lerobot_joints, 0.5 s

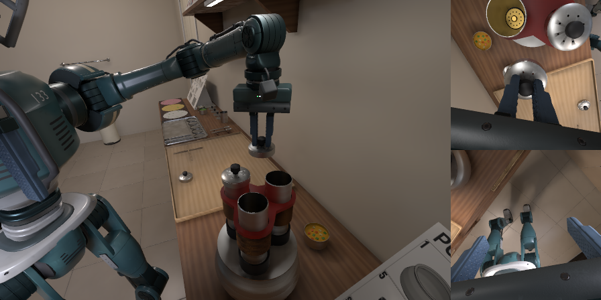R joints 129 47 -96 109 -57 103 -116, 369 -188 1244, 0 0 -100, 0 -100 0, 110. L joints 104 33 -90 74 99 -101 -46, 543 202 1149, -1 1 -100, -100 -4 1, 19. Torso joints 460. Base. Camera 613 -223 1364, -31 82 -48, 95 31 -8
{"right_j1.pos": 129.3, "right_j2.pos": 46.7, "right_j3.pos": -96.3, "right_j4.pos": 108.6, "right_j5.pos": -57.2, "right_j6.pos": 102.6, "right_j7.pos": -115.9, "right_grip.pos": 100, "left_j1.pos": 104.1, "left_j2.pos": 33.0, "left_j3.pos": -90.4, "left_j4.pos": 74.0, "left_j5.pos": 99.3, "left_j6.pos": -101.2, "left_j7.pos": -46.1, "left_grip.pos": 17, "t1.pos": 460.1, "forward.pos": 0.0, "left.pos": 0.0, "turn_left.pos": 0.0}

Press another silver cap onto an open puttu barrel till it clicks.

{"right_j1.pos": 129.3, "right_j2.pos": 46.7, "right_j3.pos": -96.3, "right_j4.pos": 108.7, "right_j5.pos": -57.2, "right_j6.pos": 102.6, "right_j7.pos": -115.9, "right_grip.pos": 100, "left_j1.pos": 104.8, "left_j2.pos": 15.2, "left_j3.pos": -91.0, "left_j4.pos": 51.8, "left_j5.pos": 99.3, "left_j6.pos": -101.5, "left_j7.pos": -50.5, "left_grip.pos": 0, "t1.pos": 460.4, "forward.pos": 0.0, "left.pos": 0.0, "turn_left.pos": 0.0}
